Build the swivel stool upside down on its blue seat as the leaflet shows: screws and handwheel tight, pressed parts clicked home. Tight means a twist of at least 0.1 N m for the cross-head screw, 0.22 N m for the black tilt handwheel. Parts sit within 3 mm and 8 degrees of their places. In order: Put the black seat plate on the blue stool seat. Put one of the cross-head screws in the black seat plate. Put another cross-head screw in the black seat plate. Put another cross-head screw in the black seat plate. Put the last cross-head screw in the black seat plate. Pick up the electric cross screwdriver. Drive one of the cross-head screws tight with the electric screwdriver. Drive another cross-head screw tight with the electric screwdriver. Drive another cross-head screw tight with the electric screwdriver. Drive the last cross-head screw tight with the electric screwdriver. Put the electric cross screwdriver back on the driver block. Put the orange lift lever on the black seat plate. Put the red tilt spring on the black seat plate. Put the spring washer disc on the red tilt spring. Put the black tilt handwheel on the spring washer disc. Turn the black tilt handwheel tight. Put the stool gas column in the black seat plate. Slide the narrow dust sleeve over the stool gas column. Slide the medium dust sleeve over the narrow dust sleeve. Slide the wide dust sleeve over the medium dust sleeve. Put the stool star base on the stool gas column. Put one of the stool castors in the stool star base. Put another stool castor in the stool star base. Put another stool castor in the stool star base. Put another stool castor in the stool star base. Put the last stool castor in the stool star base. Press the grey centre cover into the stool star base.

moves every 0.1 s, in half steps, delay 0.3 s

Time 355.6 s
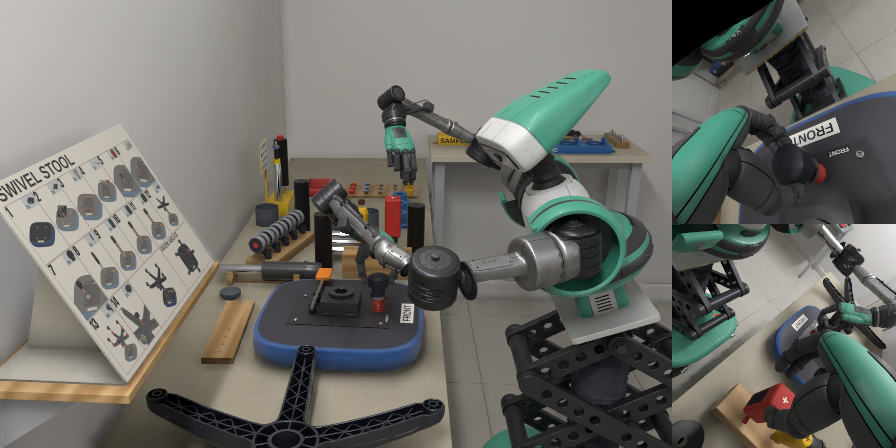C519 R545624713501600502517502401040t515519625i524574625m506575626r490540566l478539560e606614755 L522657620499600503401500487042t514482624i523424625m506426625r490457556l478458551e544630555

L498498499504400497500t500506500i500494500m500493500r500501502l500501501
L498496499502400496500i500495500m500493499r500502506l501502505
L498496499502402496500i500498500m500495499r500501505l500502504e549486430
L500498500503402499500t500501500m500499500r500501503l501502506
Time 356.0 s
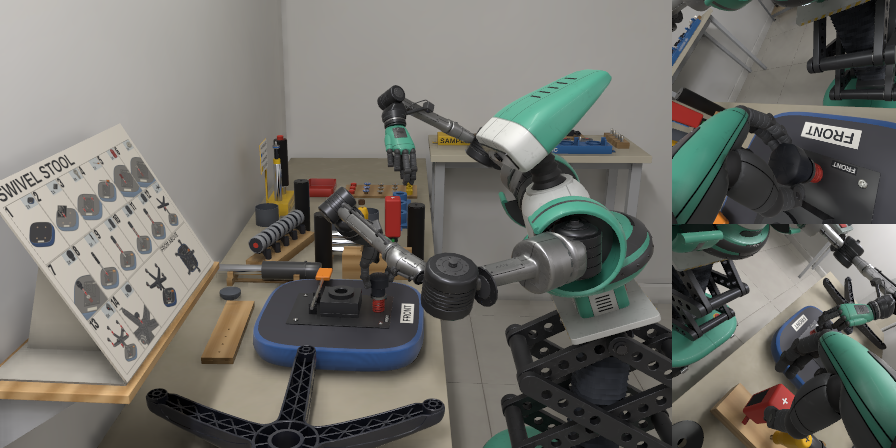C519 R545624713501600502517502401040t515519625i524574625m506575626r490540566l478539560e606614755 L522657620498600502428500431047t515484624i523421625m506422626r490457556l478458551e550629540

L501498498503402499500m500501500r500502504l500501504
L503496499504402497500l500501504
L502496501504402497500l500500502
L504498502502404496500r500500502
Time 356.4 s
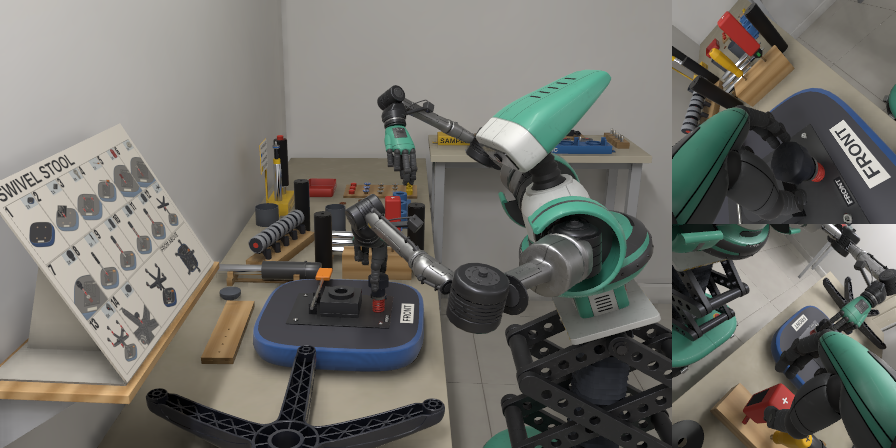C519 R545624713501600502517502401040t515519625i524574625m506575626r490540566l478539560e606614755 L521657620498600501492501400057t515489624i523417625m506416625r490459561l478460555e560627525

L502500501502404496500
L501500503502410496500r500499501e477478525
L499498502501442498500r500499501
L500498500500478500500
